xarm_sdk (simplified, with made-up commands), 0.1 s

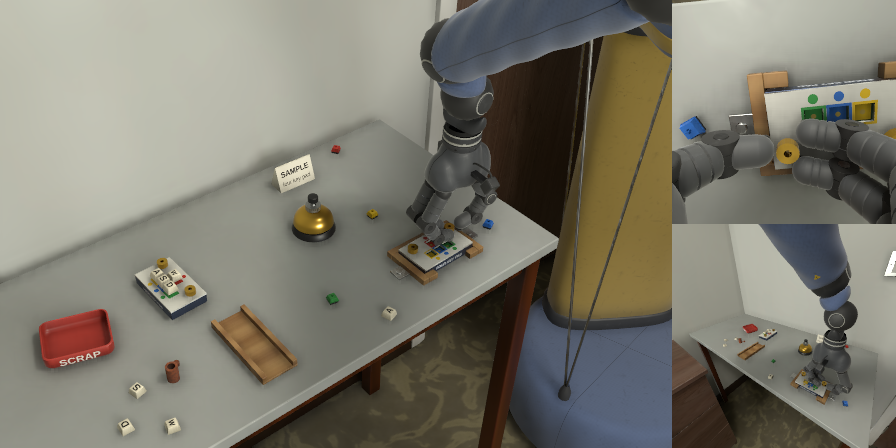R 251 -540 23, -1 0 -100, 41 -91 0, 14, tips 0 -19 158, 15 18 160, -15 17 160. Camera 1293 -825 919, -77 7 -64, 9 100 0
arm.set_servo_cartesian([251.1, -539.8, 23.1, -179.8, 0.3, 24.2])
arm.set_gripper_position(78)
arm.move_thumb(0.0, -18.8, 158.5)
arm.move_index(15.2, 17.8, 160.1)
arm.move_middle(-15.2, 17.4, 160.4)

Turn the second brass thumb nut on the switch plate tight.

arm.set_servo_cartesian([250.8, -539.5, 23.8, -179.8, 0.3, 24.1])
arm.set_gripper_position(64)
arm.move_thumb(0.0, -16.2, 158.5)
arm.move_index(15.2, 14.8, 160.1)
arm.move_middle(-15.2, 14.4, 160.4)
